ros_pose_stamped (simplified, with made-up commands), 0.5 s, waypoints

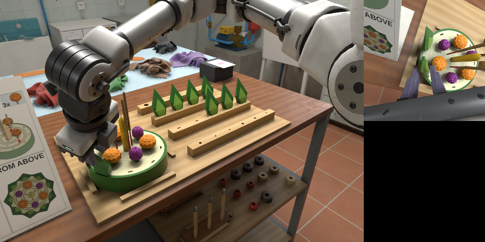R 599 272 966, 44 -7 -89, 47 -83 29, 23. Base. Camera 153 367 1273, 71 -50 -50, -59 -81 -3
pose: {position: {x: 0.5993, y: 0.2723, z: 0.9657}, orientation: {x: 0.934, y: 0.273, z: 0.209, w: 0.097}}
gripper: {position: 0.0232}
base: {forward: 0.0000, left: 0.0000, turn_left: 0.000}

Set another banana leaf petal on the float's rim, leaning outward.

pose: {position: {x: 0.6053, y: 0.2270, z: 1.0559}, orientation: {x: 0.968, y: 0.113, z: 0.178, w: 0.134}}
base: {forward: 0.0001, left: 0.0001, turn_left: 0.000}
